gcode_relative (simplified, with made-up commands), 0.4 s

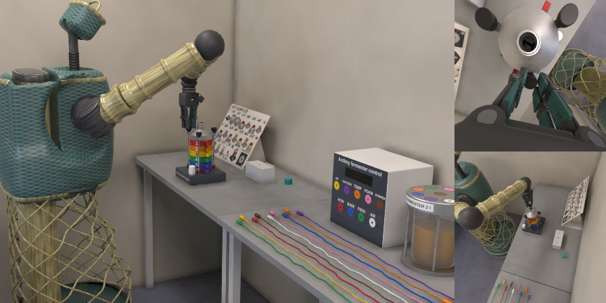R 572 -1 253, 0 1 -100, -99 -13 0, 22. Base. Camera -618 -2487 780, 48 85 -23, 87 -49 2

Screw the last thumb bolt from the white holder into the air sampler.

G91 G1 X0.0 Y0.0 Z0.0 A-0.4 B0.3 C-0.2 S37.1
